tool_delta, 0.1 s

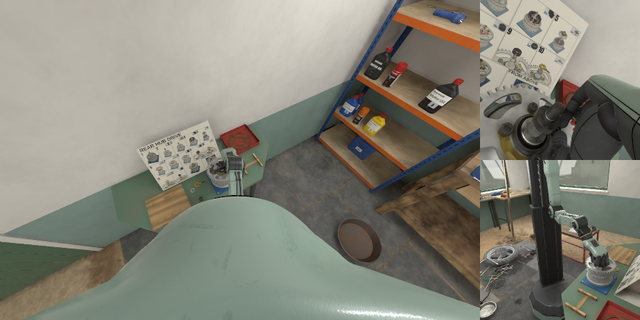R -75 851 503, -2 100 8, -22 -8 97, 0, tips 22 43 128, 25 70 131, 8 54 76, -14 51 68. Base. Head -3 58. Camera 992, 0 85 53, 100 0 0

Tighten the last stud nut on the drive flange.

R501500498500499497500t500499500i500501500m500499501r500499500 B500500500
